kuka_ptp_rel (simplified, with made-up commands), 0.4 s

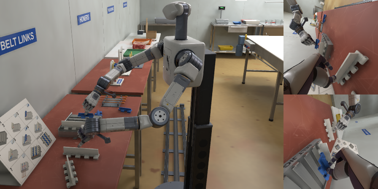R joints 57 35 -79 93 39 -36 -20, 631 -65 117, 59 -11 -80, 22 98 2, 0, tips 15 38 124, 16 56 125, 7 44 68, -10 42 60, -21 40 54. L joints 40 27 -22 57 -97 74 53, 667 239 77, 58 -20 -79, 32 95 0, 9, tips 15 -29 124, 15 -64 125, 7 -43 74, -10 -40 66, -21 -39 59. Torso joints 878. Base. Camera 610 1558 848, -19 -91 -36, -98 20 0

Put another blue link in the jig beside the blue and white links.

R: PTP_REL {A1 -3.72, A2 -5.56, A3 2.37, A4 -1.90, A5 -9.46, A6 -4.46, A7 7.53}
L: PTP_REL {A1 -0.06, A2 -0.02, A3 -0.07, A4 0.26, A5 -0.12, A6 -0.08, A7 0.23}
L: GRIP(9.5)
